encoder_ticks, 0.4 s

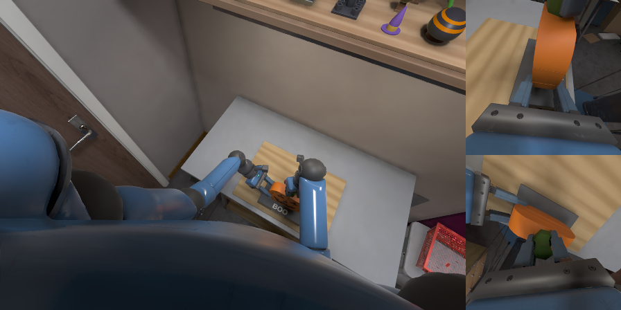R joints -12 -8 113 0 -106 170, 378 -154 187, -1 0 -100, 38 -93 0, 32. L joints -18 12 53 58 -75 70, 399 -78 86, -22 -79 -58, -96 27 0, 42. Torso joints 823. Base. Camera 91 17 969, 44 12 -89, 26 -96 0
1915,1963,3331,2047,847,3978,32,1846,2188,2653,2707,1200,2850,42,823,0,0,2048

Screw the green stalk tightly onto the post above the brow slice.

1915,1962,3331,2047,847,3979,45,1846,2188,2653,2707,1198,2850,37,823,0,0,2048
